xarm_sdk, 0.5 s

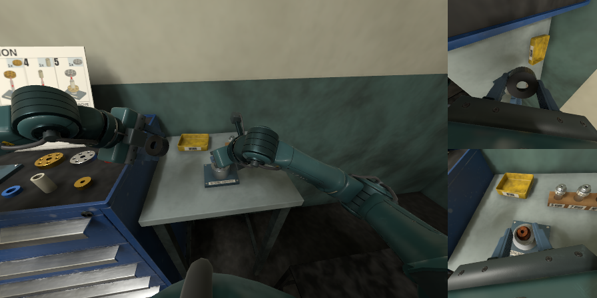R 486 -49 88, 69 30 -66, 40 -92 -1, 42. L 467 128 160, 59 -39 -71, 67 -26 70, 56. Base. Head -7 37. Camera 116 -11 395, 80 -10 -60, -13 -99 0
right.set_servo_cartesian([486.4, -49.3, 88.5, -179.3, -48.7, 22.8])
right.set_gripper_position(322)
left.set_servo_cartesian([467.4, 127.6, 159.9, 135.6, 5.9, 62.8])
left.set_gripper_position(434)
base.move(0.0, 0.0, 0.0)
head.move(-7.5, 36.6)

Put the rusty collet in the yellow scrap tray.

right.set_servo_cartesian([486.7, -49.2, 84.5, -179.3, -48.8, 22.8])
right.set_gripper_position(13)
left.set_servo_cartesian([467.2, 127.8, 160.5, 135.5, 5.9, 62.8])
left.set_gripper_position(358)
base.move(-0.1, 0.2, 0.0)
